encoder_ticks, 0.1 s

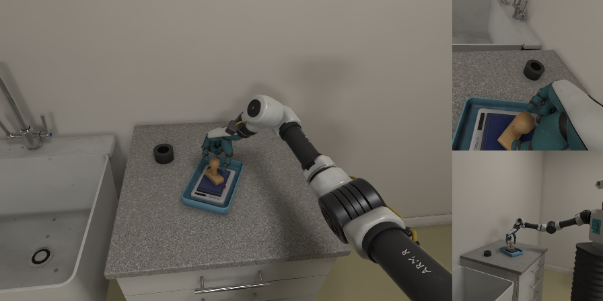R joints 52 41 38 -125 72 150, 608 -463 98, -2 26 -97, 100 0 -2, 32, tips 15 14 124, 15 80 126, 7 43 74, -10 41 65, -21 39 60. Torso joints 388. Camera 217 8 675, 45 -60 -66, -78 -62 3
2645,2517,2476,622,2867,3757,32,15,14,124,15,80,126,7,43,74,-10,41,65,-21,39,60,388

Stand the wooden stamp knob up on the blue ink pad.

2650,2519,2485,618,2877,3765,32,15,14,125,15,80,125,7,43,74,-10,40,66,-21,39,60,388
